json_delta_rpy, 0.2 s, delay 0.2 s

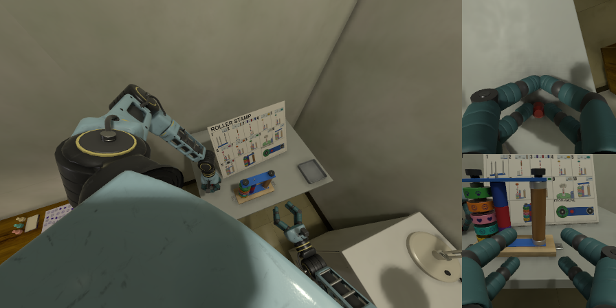R 369 -30 87, 50 86 -5, 86 -50 0, 46, tips 19 -31 131, 19 31 131, -19 31 131, -19 -31 131. L 254 295 20, -13 -11 -98, -64 77 0, 0, tips 19 7 128, 19 -5 127, -19 -13 130, -19 13 130. Base. Head 39 58. Camera 106 45 786, 41 34 -85, 63 -77 0

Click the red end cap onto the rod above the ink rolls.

{"right": {"grip": 0.42}, "left": {"position": {"x": -0.2, "y": 0.0, "z": 10.4}, "grip": 0.10}}
